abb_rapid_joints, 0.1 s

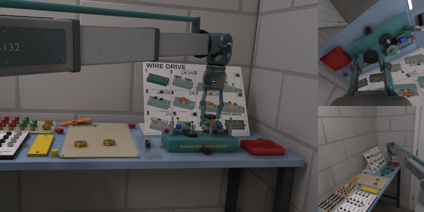R joints 52 93 209 209 0 -93 -23, 587 -692 117, 0 1 -100, 50 87 1, 38. Torso joints 679. Base. Camera -416 -306 331, 96 -20 -19, -19 -98 6
MoveAbsJ [52.3,92.7,208.8,209.4,0.4,-93.1,-22.6], vmax, fine, tool0;
g_MoveTo 38.0;
Set_torso [678.9];
Set_base [0.0,0.0,0.0];

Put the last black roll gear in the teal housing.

MoveAbsJ [52.4,91.7,210.9,211.6,0.3,-91.9,-22.7], vmax, fine, tool0;
g_MoveTo 32.2;
